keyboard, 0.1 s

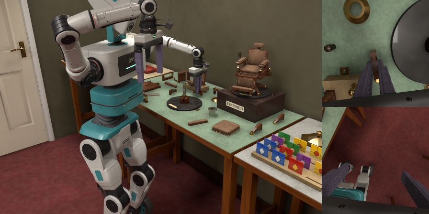R -53 364 1156, 0 100 0, -51 0 -86, 128. L 218 716 1890, 1 100 0, -74 0 -67, 13. Base. Camera 753, -1 40 92, 100 4 0

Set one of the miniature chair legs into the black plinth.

L> a8 r19 s6 e4 x13
